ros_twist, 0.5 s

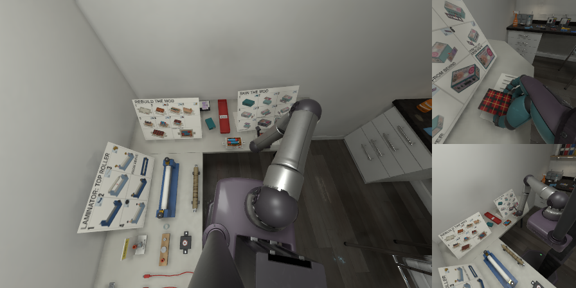R 558 -92 851, 56 13 -82, 22 -97 0, 36, tips 15 12 124, 15 82 125, 6 44 66, -10 41 58, -21 40 53. Base. Camera 5 163 1769, 44 7 -89, 16 -99 0

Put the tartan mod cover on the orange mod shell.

twist: {linear: {x: 0.001, y: 0.000, z: 0.024}, angular: {x: 0.00, y: 0.00, z: 0.00}}
gripper: {position: 0.021}
thumb: {thumb_x: 0.000, thumb_y: 0.000, thumb_z: 0.000}
index: {index_x: 0.000, index_y: 0.000, index_z: 0.000}
middle: {middle_x: 0.000, middle_y: 0.002, middle_z: -0.004}
ring: {ring_x: -0.001, ring_y: 0.001, ring_z: -0.002}
little: {little_x: -0.001, little_y: 0.002, little_z: -0.002}
cmd_vel: {linear: {x: 0.000, y: 0.000}, angular: {z: 0.000}}
